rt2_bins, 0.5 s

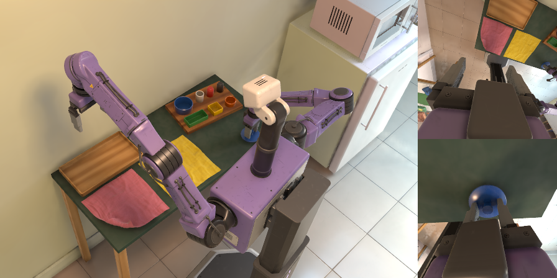R 320 -405 29, 0 0 -100, 0 -100 0, 44. L 518 276 543, 0 0 -100, 0 -100 0, 94. Base. Camera -324 854 1672, 36 -52 -78, -77 -63 7

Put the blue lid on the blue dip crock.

0 128 128 127 128 128 128 245 128 128 128 128 128 128 0 128 128 128
